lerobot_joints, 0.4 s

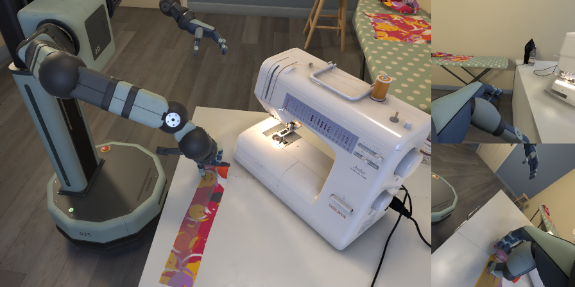R joints 120 50 32 72 28 -57 -124, 524 -345 757, -1 1 -100, 20 98 1, 32, tips 13 17 104, 18 59 105, 4 65 105, -10 57 102. L joints 142 28 47 138 38 35 52, 472 46 884, 31 -69 -65, -90 -43 3, 81, tips 13 10 103, 18 -89 104, 3 -89 105, -11 -90 102. Torso joints 549. Camera 641 -975 1424, -11 73 -67, 99 15 0
{"right_j1.pos": 120.5, "right_j2.pos": 49.5, "right_j3.pos": 31.8, "right_j4.pos": 72.5, "right_j5.pos": 28.3, "right_j6.pos": -56.7, "right_j7.pos": -124.4, "right_grip.pos": 40, "right_thumb_x.pos": 13.0, "right_thumb_y.pos": 17.2, "right_thumb_z.pos": 103.8, "right_index_x.pos": 17.7, "right_index_y.pos": 58.5, "right_index_z.pos": 105.0, "right_middle_x.pos": 3.6, "right_middle_y.pos": 64.8, "right_middle_z.pos": 104.9, "right_ring_x.pos": -10.4, "right_ring_y.pos": 56.8, "right_ring_z.pos": 102.3, "left_j1.pos": 142.4, "left_j2.pos": 27.8, "left_j3.pos": 47.5, "left_j4.pos": 137.7, "left_j5.pos": 38.2, "left_j6.pos": 35.2, "left_j7.pos": 52.3, "left_grip.pos": 100, "left_thumb_x.pos": 12.6, "left_thumb_y.pos": 10.3, "left_thumb_z.pos": 103.3, "left_index_x.pos": 17.8, "left_index_y.pos": -89.0, "left_index_z.pos": 104.3, "left_middle_x.pos": 3.3, "left_middle_y.pos": -89.5, "left_middle_z.pos": 105.3, "left_ring_x.pos": -10.6, "left_ring_y.pos": -90.1, "left_ring_z.pos": 102.1, "t1.pos": 549.1}

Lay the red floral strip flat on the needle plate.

{"right_j1.pos": 125.0, "right_j2.pos": 49.3, "right_j3.pos": 32.7, "right_j4.pos": 72.3, "right_j5.pos": 34.7, "right_j6.pos": -59.1, "right_j7.pos": -126.3, "right_grip.pos": 63, "right_thumb_x.pos": 12.9, "right_thumb_y.pos": 6.5, "right_thumb_z.pos": 103.8, "right_index_x.pos": 17.7, "right_index_y.pos": 72.8, "right_index_z.pos": 105.1, "right_middle_x.pos": 3.6, "right_middle_y.pos": 72.9, "right_middle_z.pos": 104.9, "right_ring_x.pos": -10.5, "right_ring_y.pos": 72.5, "right_ring_z.pos": 102.4, "left_j1.pos": 142.6, "left_j2.pos": 27.9, "left_j3.pos": 47.5, "left_j4.pos": 137.7, "left_j5.pos": 38.3, "left_j6.pos": 35.0, "left_j7.pos": 52.4, "left_grip.pos": 100, "left_thumb_x.pos": 12.6, "left_thumb_y.pos": 10.3, "left_thumb_z.pos": 103.3, "left_index_x.pos": 17.8, "left_index_y.pos": -89.0, "left_index_z.pos": 104.3, "left_middle_x.pos": 3.3, "left_middle_y.pos": -89.5, "left_middle_z.pos": 105.3, "left_ring_x.pos": -10.6, "left_ring_y.pos": -90.1, "left_ring_z.pos": 102.1, "t1.pos": 548.4}
